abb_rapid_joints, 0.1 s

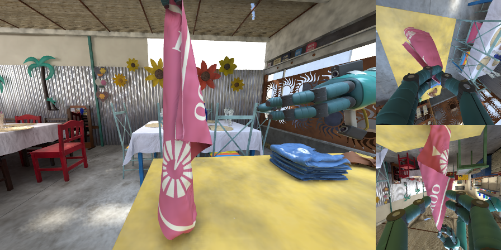R joints 48 83 -43 110 -19 43 8, 438 -157 1090, 17 96 -24, -98 18 -1, 27, tips 0 -23 145, 12 22 146, -12 21 146. L joints 117 49 -54 92 96 -98 -103, 467 32 1294, 43 -22 -88, 90 12 41, 0, tips 0 3 146, 12 -2 147, -12 -4 147. Torso joints 485. Base. Head 0 10. Camera 201 0 1098, 98 0 -17, 0 -100 0
T_ROB_R: MoveAbsJ [47.9,82.8,-43.5,109.7,-19.1,42.6,8.0], vmax, fine, tool0;
T_ROB_R: g_MoveTo 27.4;
T_ROB_R: Set_thumb [0.0,-22.8,145.4];
T_ROB_R: Set_index [11.5,21.9,146.3];
T_ROB_R: Set_middle [-11.5,21.4,146.2];
T_ROB_L: MoveAbsJ [116.6,49.0,-54.2,91.8,95.8,-97.6,-102.7], vmax, fine, tool0;
T_ROB_L: g_MoveTo 0.0;
T_ROB_L: Set_thumb [0.0,2.9,145.9];
T_ROB_L: Set_index [11.5,-1.8,146.8];
T_ROB_L: Set_middle [-11.5,-4.4,147.1];
Set_torso [484.9];
Set_base [0.0,0.0,0.0];
Set_head [0.0,10.0];

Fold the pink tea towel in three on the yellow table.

T_ROB_R: g_MoveTo 27.8;
T_ROB_R: Set_thumb [0.0,-23.1,145.4];
T_ROB_R: Set_index [11.5,21.9,146.2];
T_ROB_R: Set_middle [-11.5,22.2,146.1];
T_ROB_L: Set_thumb [0.0,-23.5,128.9];
T_ROB_L: Set_index [11.5,18.7,135.4];
T_ROB_L: Set_middle [-11.5,15.9,136.0];
Set_base [0.2,0.1,0.0];
